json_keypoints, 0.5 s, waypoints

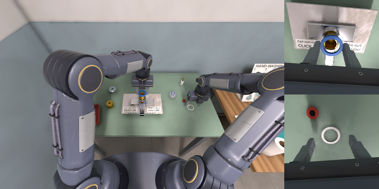R 471 -337 40, 0 0 -100, -1 -100 0, 72. L 481 -3 157, 0 0 -100, -2 -100 0, 47. Base. Head 0 52. Camera 48 -2 693, 61 0 -79, 0 -100 0
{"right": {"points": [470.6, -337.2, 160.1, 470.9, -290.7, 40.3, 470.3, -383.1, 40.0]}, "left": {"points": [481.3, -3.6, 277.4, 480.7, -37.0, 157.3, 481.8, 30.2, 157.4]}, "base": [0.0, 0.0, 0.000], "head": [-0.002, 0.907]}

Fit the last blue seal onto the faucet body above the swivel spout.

{"right": {"points": [471.0, -334.8, 160.1, 471.3, -288.5, 40.1, 470.7, -381.0, 40.1]}, "left": {"points": [481.5, -1.2, 277.0, 481.0, -29.8, 157.0, 481.9, 27.5, 157.0]}, "base": [0.0, -0.1, 0.000], "head": [-0.003, 0.906]}
